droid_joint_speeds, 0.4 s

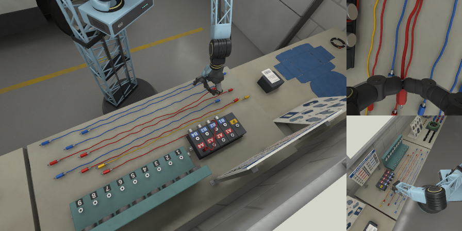R joints -39 59 -44 110 -109 -32 -30, 710 33 103, 14 -8 -99, -93 34 -16, 0, tips 0 -15 159, 30 100 173, 0 8 161, -30 101 173. Torso joints 723. Base. Camera 796 -588 907, -19 40 -89, 84 54 6

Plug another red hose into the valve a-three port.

[-0.09, -0.12, 0.02, 0.19, 0.15, 0.64, -0.58, 1.00, 0.000, 0.005, -0.003, 0.000, 0.015, -0.007, 0.000, -0.005, -0.004, 0.000, 0.012, -0.006, 0.000, 0.000, 0.000, 0.000]
